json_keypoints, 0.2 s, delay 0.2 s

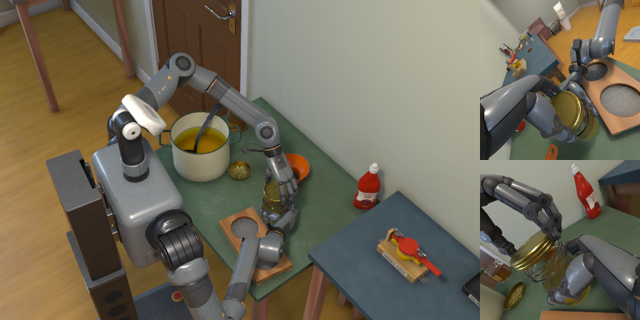R 508 -4 64, 8 94 -32, 99 -11 -7, 83, tips 11 -1 124, 28 97 125, 6 99 125, -17 99 121. L 511 0 148, -3 1 -100, -10 99 1, 82, tips 17 2 124, 28 -97 125, 6 -97 125, -17 -92 121. Base. Camera -177 -966 1644, 32 57 -75, 88 -48 1
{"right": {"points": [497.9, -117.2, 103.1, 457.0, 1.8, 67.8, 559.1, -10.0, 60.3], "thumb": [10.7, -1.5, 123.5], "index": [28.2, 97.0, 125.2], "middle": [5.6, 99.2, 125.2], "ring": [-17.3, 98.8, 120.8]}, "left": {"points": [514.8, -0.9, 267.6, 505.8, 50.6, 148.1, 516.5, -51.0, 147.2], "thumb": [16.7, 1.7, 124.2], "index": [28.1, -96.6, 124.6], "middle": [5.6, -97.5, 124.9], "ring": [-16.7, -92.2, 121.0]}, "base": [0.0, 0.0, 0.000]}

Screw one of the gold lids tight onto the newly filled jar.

{"right": {"points": [497.5, -117.5, 104.2, 464.0, 0.6, 68.5, 551.3, -9.5, 62.0], "thumb": [17.9, 45.1, 119.5], "index": [25.9, 71.8, 126.8], "middle": [5.6, 87.1, 124.7], "ring": [-17.2, 92.5, 121.6]}, "left": {"points": [515.3, -1.0, 257.3, 507.1, 42.9, 137.8, 516.2, -43.6, 137.0], "thumb": [20.9, -41.9, 120.4], "index": [25.7, -65.5, 124.1], "middle": [5.6, -83.2, 124.7], "ring": [-16.7, -92.0, 121.0]}}
